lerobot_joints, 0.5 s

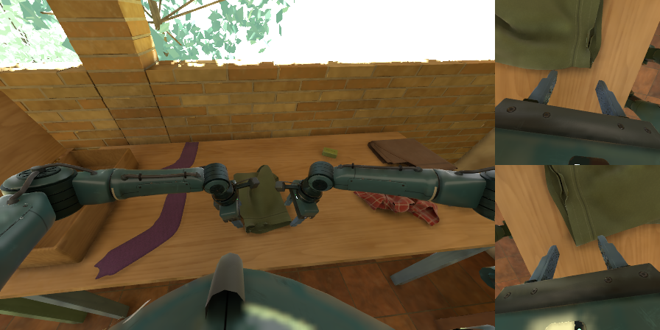R joints 73 54 -97 112 71 -63 -29, 415 -187 79, 11 17 -98, 99 1 11, 67. L joints 75 23 -97 102 69 -66 -8, 418 -5 96, 11 -24 -96, -99 0 -11, 67. Torso joints 455. Base. Head -5 42. Camera 113 -7 590, 74 -7 -67, -9 -100 0
{"right_j1.pos": 72.5, "right_j2.pos": 53.8, "right_j3.pos": -97.1, "right_j4.pos": 112.3, "right_j5.pos": 71.0, "right_j6.pos": -62.8, "right_j7.pos": -29.3, "right_grip.pos": 61, "left_j1.pos": 74.8, "left_j2.pos": 23.3, "left_j3.pos": -97.1, "left_j4.pos": 102.5, "left_j5.pos": 68.7, "left_j6.pos": -66.0, "left_j7.pos": -7.8, "left_grip.pos": 61, "t1.pos": 455.2, "forward.pos": 0.0, "left.pos": 0.0, "turn_left.pos": 0.0, "pan.pos": -5.1, "tilt.pos": 42.0}

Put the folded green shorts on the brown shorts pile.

{"right_j1.pos": 70.8, "right_j2.pos": 51.4, "right_j3.pos": -97.7, "right_j4.pos": 108.4, "right_j5.pos": 69.8, "right_j6.pos": -60.8, "right_j7.pos": -30.1, "right_grip.pos": 61, "left_j1.pos": 71.8, "left_j2.pos": 17.0, "left_j3.pos": -99.5, "left_j4.pos": 95.7, "left_j5.pos": 65.5, "left_j6.pos": -62.9, "left_j7.pos": -6.5, "left_grip.pos": 61, "t1.pos": 455.0, "forward.pos": 0.1, "left.pos": 0.1, "turn_left.pos": 0.0, "pan.pos": -5.1, "tilt.pos": 42.0}
